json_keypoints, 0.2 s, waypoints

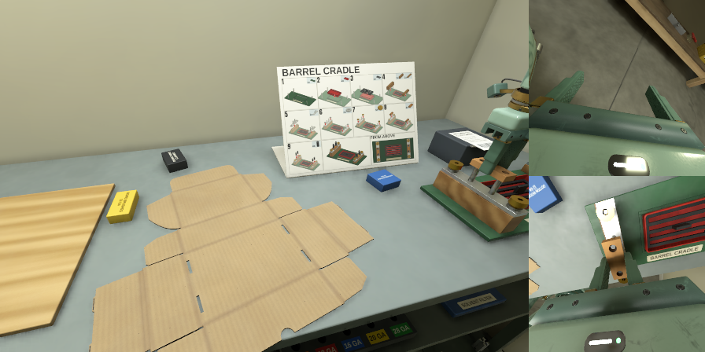R 515 -589 972, 0 0 -100, -3 -100 0, 27. L -113 357 383, -86 -8 -51, -27 91 31, 110. Base. Head -14 34. Camera 222 -22 1237, 80 -20 -56, -25 -97 0
{"right": {"points": [515.3, -589.0, 1091.8, 515.4, -565.9, 971.7, 514.2, -612.7, 971.9]}, "left": {"points": [-9.9, 366.7, 444.5, -130.2, 416.4, 403.5, -95.3, 297.8, 363.3]}, "base": [0.0, 0.0, 0.000], "head": [-0.248, 0.599]}

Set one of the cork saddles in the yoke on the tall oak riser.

{"right": {"points": [515.6, -589.8, 1086.4, 515.6, -579.3, 966.5, 515.2, -599.6, 966.4]}, "left": {"points": [-10.6, 366.6, 445.4, -130.8, 416.5, 404.1, -95.8, 297.9, 363.9]}, "base": [-0.2, -0.7, -0.001]}
